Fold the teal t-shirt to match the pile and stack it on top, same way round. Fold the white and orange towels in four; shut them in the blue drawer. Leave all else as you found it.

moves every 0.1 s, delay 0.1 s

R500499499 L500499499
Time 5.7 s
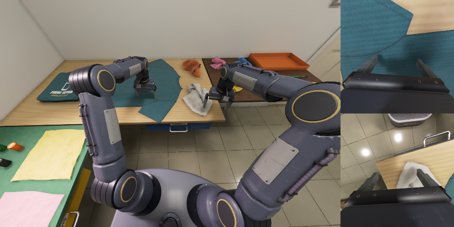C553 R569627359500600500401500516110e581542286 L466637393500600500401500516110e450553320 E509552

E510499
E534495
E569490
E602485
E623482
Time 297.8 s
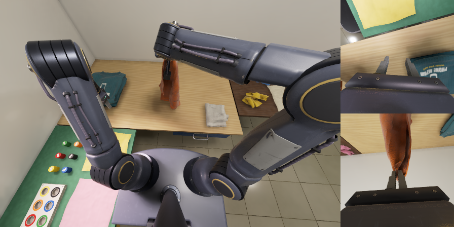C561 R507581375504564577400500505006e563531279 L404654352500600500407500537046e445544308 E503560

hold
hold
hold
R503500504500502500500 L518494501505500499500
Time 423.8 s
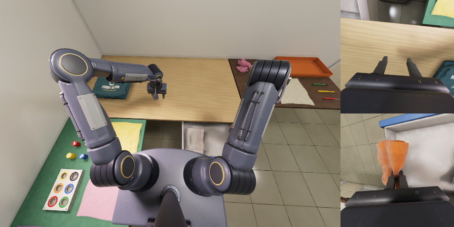C561 R620694314533594498406533504010e580563320 L486656371500599514400500504054e433558320 E503560

R484508500500500494500
R485510499500500495500
R486511499500500495500
R486512500500500495500
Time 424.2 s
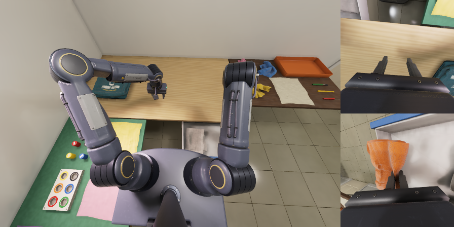C561 R613698314541591498409541504010e565571328 L486656371500599514400500504054e433558320 E503560

R486512500500500495500
R486512500500500495500
R487512500500499495500e470523506
R487512500500499495500e470522504
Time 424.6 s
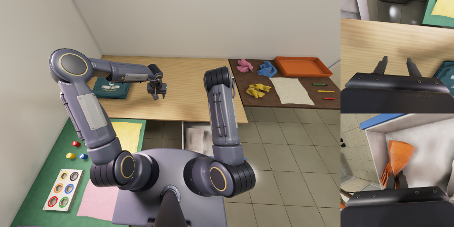C561 R607704314548588498412548504010e548583333 L486656371501599514400500504054e434558320 E503560

R487511500500500496500e469521502
R487510500500500497500e468520500
R487510500500500497500e470519498
R487510500500500497500e470519496
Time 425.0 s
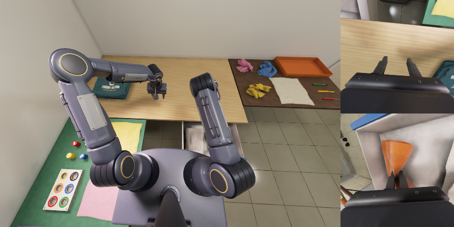C561 R603708315552586498414552504010e539589334 L486656371501599514400500504054e434558320 E503560

R488510500500500497500
R488509500500500497500
R489508500500500497500
R489507500499500497500
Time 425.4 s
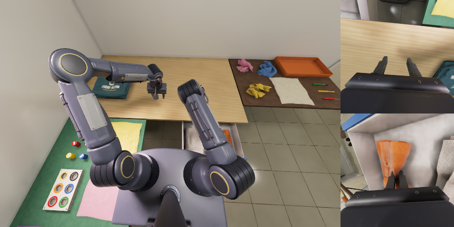C561 R597712315555583498417555504010e527597332 L486656371501599514400500504054e433558320 E503560

R490506500
R490505500500500499500
R491504499
R491504499
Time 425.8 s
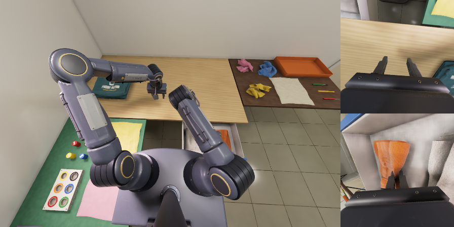C561 R593715315557582497418557504010e518602328 L486656371501599514400500504054e434558320 E503560

R492504499
R492503500
R492503500
R493502500
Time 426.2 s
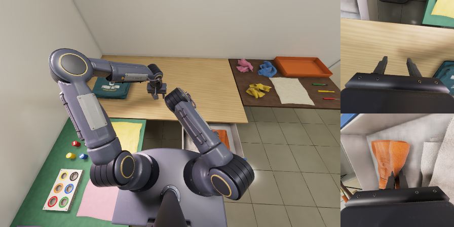C561 R590716315557582497418557503010e514604326 L486656371501599514400500504054e434558320 E503560

hold
hold
hold
hold
hold
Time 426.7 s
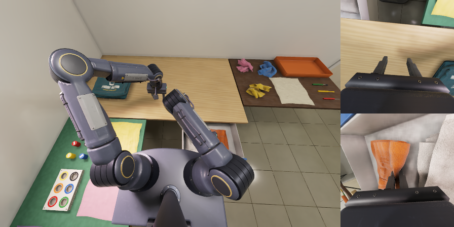C561 R588717315557582497418557504010e511604325 L486656371501599514400500504054e434558320 E503560

hold
R501500499
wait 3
R500499499500500500510
R500499499500500500518
R499499499
R499499500
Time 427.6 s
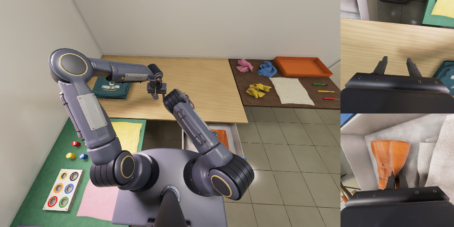C561 R588717315557582497418557503010e512604325 L486656371501599514400500504054e434558320 E503560

hold
R500499500500500500514
hold
hold
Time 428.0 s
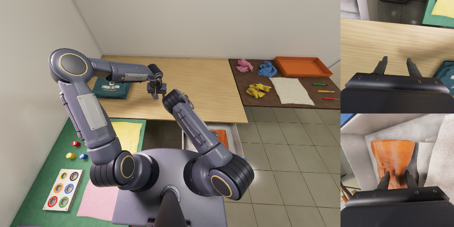C561 R588717315557582497418557503042e511604324 L486656371501599514400500504054e434558320 E503560

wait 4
R498497499
R495494499
R491490499
R489488500
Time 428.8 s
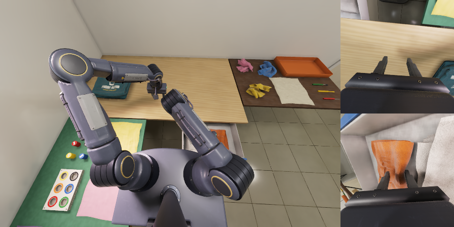C561 R587715315557582497418557503042e510603323 L486656371501599514400500504054e434558320 E503560

R488485500
R489484500
R491484500501500502500
R492483499500500504500
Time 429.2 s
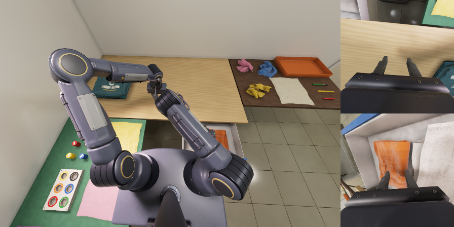C561 R582709316557582497418557503042e505597318 L486656371501599514400500504054e434558320 E503560

R493483499500500506500
R494482500500500506500
R495482500501500506500
R497481499500499506500
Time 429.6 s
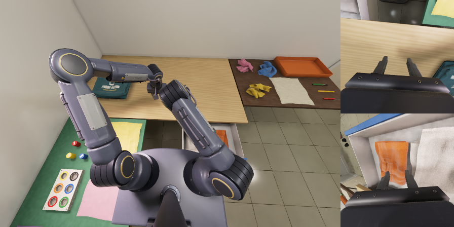C561 R579702316550587498414550504042e509585318 L486656371501599514400500504054e434558320 E503560

R500482498500496507500
R502483498500493507500
R505484498500490508500
R507483497500489508500
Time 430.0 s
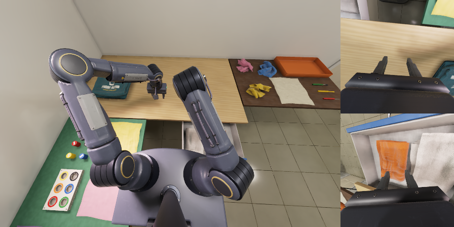C561 R578695315541591501409541497042e521571319 L486656371501599514400500504054e434558320 E503560

R511483495500490509500
R513483494500490509500
R515483493500490508500
R517484493500490508500
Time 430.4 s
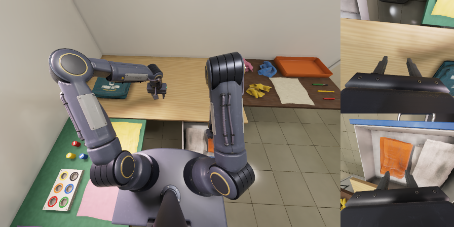C561 R583688314529596506406529483042e544558318 L486656371501599514400500504054e433558320 E503560

R519484492500490508500
R521484492500490509500
R523484490500490509500
R524486491500490508500
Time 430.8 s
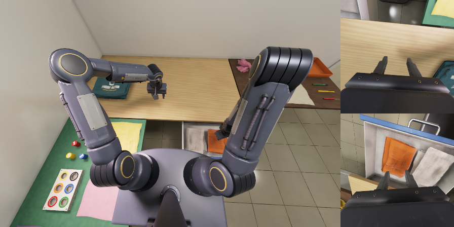C561 R591681311516598509406518469042e569547308 L486656371501599514400500504054e433558320 E503560

R517490494
hold
R499499500500500500500
R499500499
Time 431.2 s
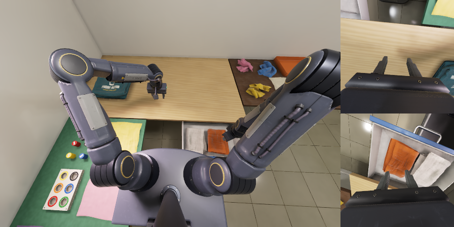C561 R596678309509599510408512462042e583542296 L486656371501599514400500504054e433558320 E503560

hold
R500500497501499500500
R503500491503494499500
R505500484506490498500
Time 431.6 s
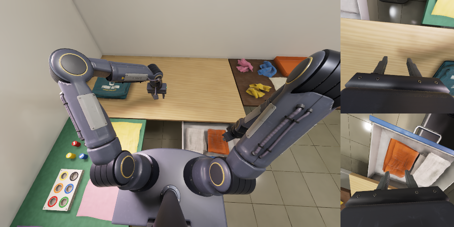C561 R596678308509599511409513461042e584543295 L486656371501599514400500504054e433558320 E503560

R505500479508488498500
R504501478508487498500
R503502479508486497500
R503502480508486497500
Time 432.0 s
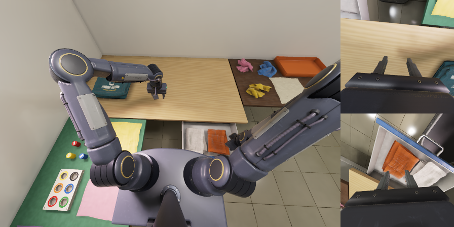C561 R599679300509597523417520447042e593543290 L486656371501599514400500504054e433558320 E503560

R501503480508487498500
R501503479508487498500
R500503478508487498500
R499503479508487497497
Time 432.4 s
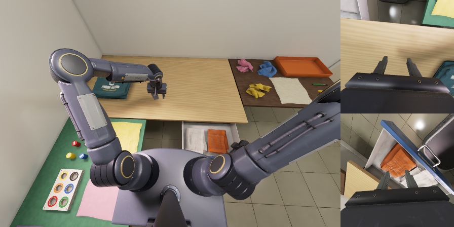C561 R599680292507593536430530435042e603549287 L486656371501599514400500504054e433558320 E503560

R498504479508487498497
R498505479508487498500
R498506478508489496500
R496507476508490494500
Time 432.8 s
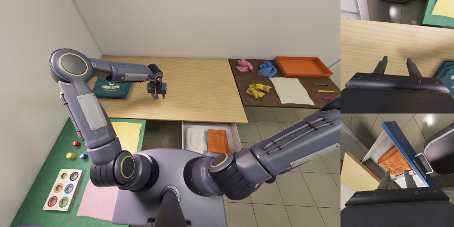C561 R599682284502588547444540428039e616559285 L486656371501599514400500504054e433558320 E503560

R494508474508491493500
R492509474508492493500
R490511474507492493500
R488513474508492493497
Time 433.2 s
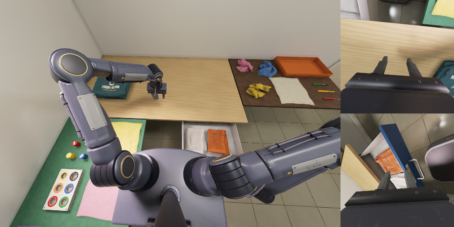C561 R596687272504581558459554427039e634583274 L486656371501599514400500504054e433558320 E503560

R488513477508491493500
R487514480508491493500
R488514486508491493500
R488514490508492494500
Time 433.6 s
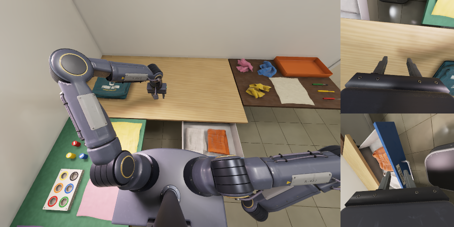C561 R591692265504575566472564429036e640598262 L486656371501599514400500504054e433558321 E503560

R489514495507494494500
R489514498507496495500
R489514499507497496500
R489514500507497496497
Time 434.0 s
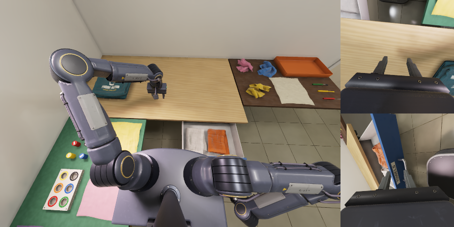C561 R587698263504567574483574435036e642613252 L486656372500599514400500504054e433558321 E503560

R489515501507497496497
R488516500507497496500
R488516500507497496500
R488516501507497495500
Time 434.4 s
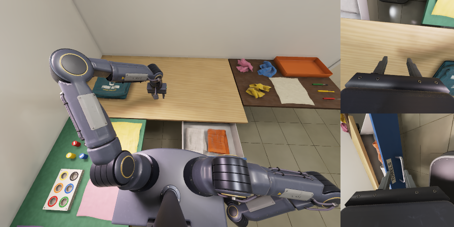C561 R583704264504559581490581442033e640626245 L486656372500599514400500504054e433558321 E503560

R488516501506497496500
R488516501506497496500
R492510501
hold
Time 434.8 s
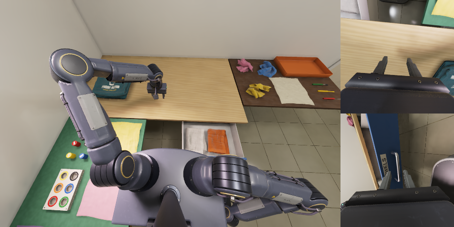C561 R578711265504551586498586449033e636637239 L486656372500599514400500504054e433558321 E503560

R499500499500500500500
hold
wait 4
R499500499
hold
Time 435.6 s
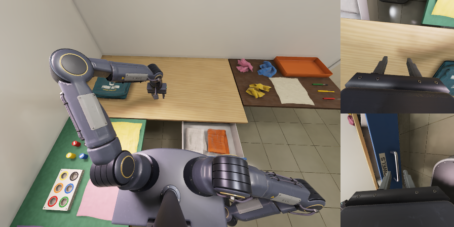C561 R578711265504550586498586450033e636639239 L486656372500599514400500504054e433558321 E503560

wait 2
R499503505
R499506510
R499508513
R499507513
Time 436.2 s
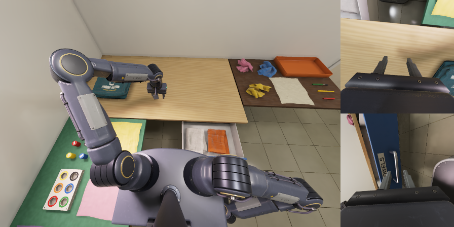C561 R577713267504550586498586450033e635640240 L486656372500599514400500504054e433558321 E503560

R500507512
R500506511
R500506511
R499506512
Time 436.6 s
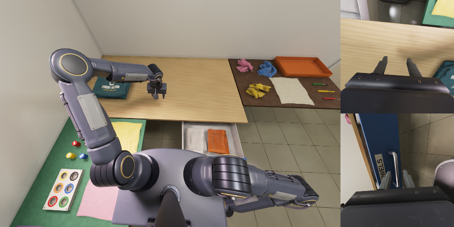C561 R578716273504550586498586450033e635642243 L486656372500599514400500504054e433558321 E503560

R500506510
R500504508
R500502503
hold
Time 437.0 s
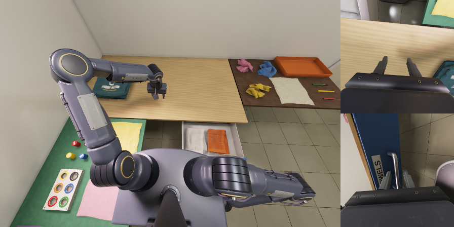C561 R578719277504550586498586450033e635643245 L486656372500599514400500504054e433558321 E503560

hold
R500499500500500500467
hold
hold
hold
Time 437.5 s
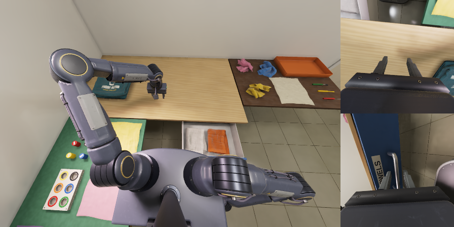C561 R578719277504551586498586449033e635643246 L486656372500599514400500504054e433558321 E503560

hold
hold
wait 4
R499500502
R499499505
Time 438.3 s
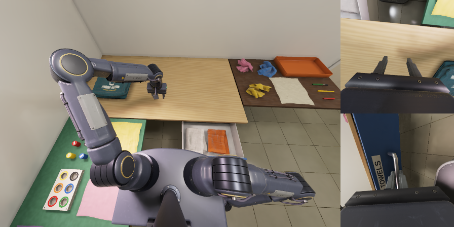C561 R578719277504551586498586449010e635643246 L486656372500599514400500504054e433558321 E503560

R499499509
R499499512
R499499514
R499499514
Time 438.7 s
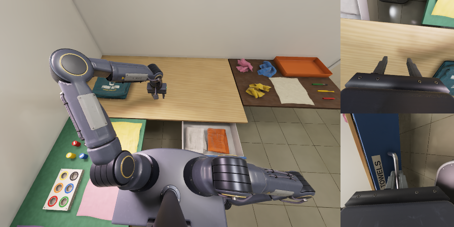C560 R578719279504551586498586449010e635643247 L486656372500599514400500504054e433558321 E503560

R500499516
R500499517
R500499519
R500499520
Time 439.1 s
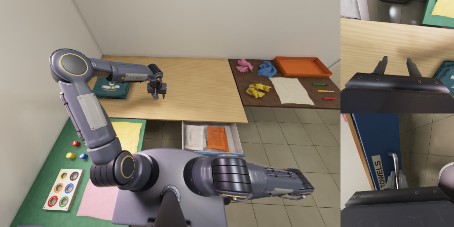C561 R578719284504551586498586449010e636642250 L486656372500599514400500504054e433558321 E503560

R500499521
R500499522
R500499524
R500499525
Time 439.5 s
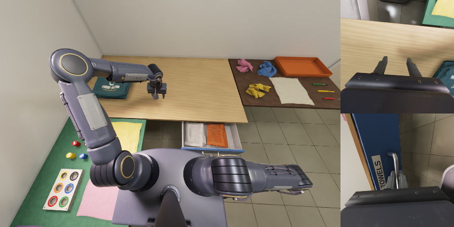C561 R578719291504551586498586449010e636641255 L486656372500599514400500504054e433558321 E503560

R500499526
R500499527
R500499527
R500499527
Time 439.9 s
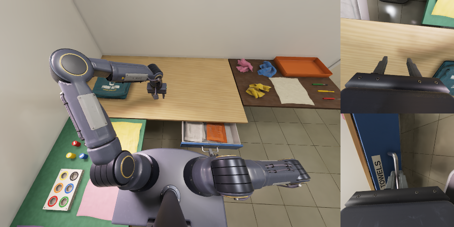C561 R579719300504551586498586449010e636640260 L486656372500599514400500504054e433558321 E503560

R501499527
R501499528
R501499527
R501499527
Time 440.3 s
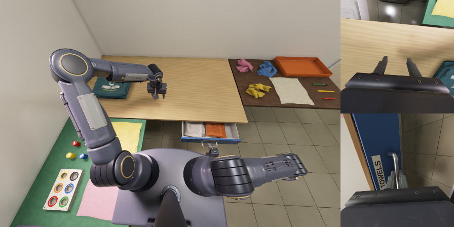C561 R579719310504551586498586449010e636639267 L486656372500599514400500504054e433558321 E503560

R501499526
R501499526
R501499525
R501499524e498497510
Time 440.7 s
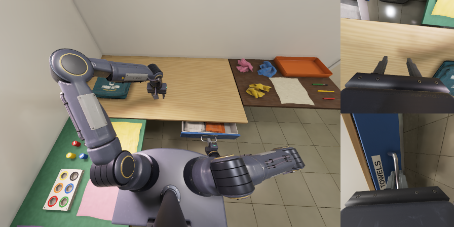C561 R579719319504551586498586449010e636637273 L486656372500599514400500504054e433558321 E503560

R501499523
R501499522
R501499520
R501499519
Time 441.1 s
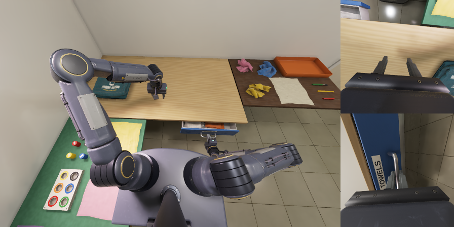C561 R580719327504551586498586449010e635636277 L486656372500599514400500504054e433558321 E503560

R501499518
R501499518
R501499517
R501499516
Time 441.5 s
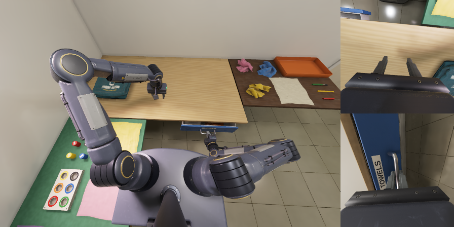C561 R580719334504551586498586449010e634635281 L486656372500599514400500504054e433558321 E503560

R501499515
R501499515e499500503
R501499513e500500501
R501499511e499499504
